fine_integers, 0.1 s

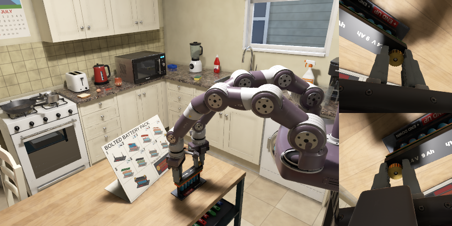R 492 38 108, -1 0 -100, 59 81 -1, 24. L 541 181 109, -1 0 -100, -6 100 0, 24. Base. Camera 120 986 831, 44 -80 -40, -88 -46 -5
49224,3762,10789,-9671,-29795,78,2446,54082,18144,10893,994,-31310,33,2438,0,0,0

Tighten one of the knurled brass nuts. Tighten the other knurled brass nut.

49163,3738,10795,-16351,-26702,62,1740,54039,18103,10865,-6207,-30693,15,1677,-7,7,0
